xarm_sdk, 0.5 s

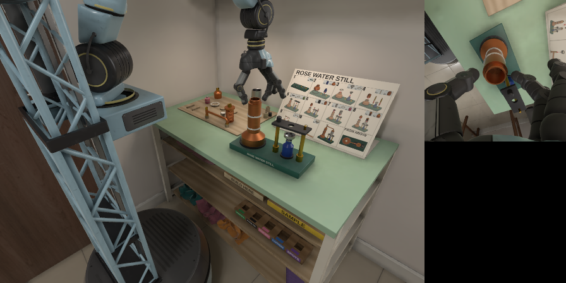R 491 -257 985, 3 -2 -100, 87 -50 3, 61, tips 0 -43 176, 30 102 172, 0 41 178, -30 104 172. Base. Camera -203 -708 1285, 60 61 -52, 69 -73 -5
arm.set_servo_cartesian([491.3, -257.2, 985.3, 178.2, 0.2, 60.1])
arm.set_gripper_position(339)
arm.move_thumb(0.0, -42.9, 175.7)
arm.move_index(30.3, 102.2, 172.4)
arm.move_middle(0.0, 41.2, 177.9)
arm.move_ring(-30.3, 104.1, 171.9)
base.move(0.0, 0.0, 0.0)

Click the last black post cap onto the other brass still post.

arm.set_servo_cartesian([491.3, -257.4, 1019.0, 178.2, 0.1, 60.1])
arm.set_gripper_position(368)
arm.move_thumb(0.0, -45.9, 175.7)
arm.move_index(30.3, 123.7, 157.3)
arm.move_middle(0.0, 43.1, 177.9)
arm.move_ring(-30.3, 123.9, 157.5)
